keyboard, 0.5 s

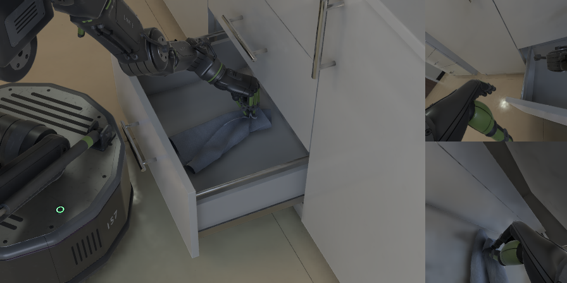R 74 1276 1291, 21 95 -21, 97 -22 -4, 0, tips 16 39 125, 17 53 126, 7 45 63, -10 43 56, -22 42 51. L -298 1026 1359, 0 100 0, -41 0 -91, 96, tips 15 12 123, 21 -106 124, 4 -106 125, -13 -107 122, -28 -104 102. Camera 1420, -1 73 68, 100 2 0

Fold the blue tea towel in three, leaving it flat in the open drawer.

R> d3 f2 q2
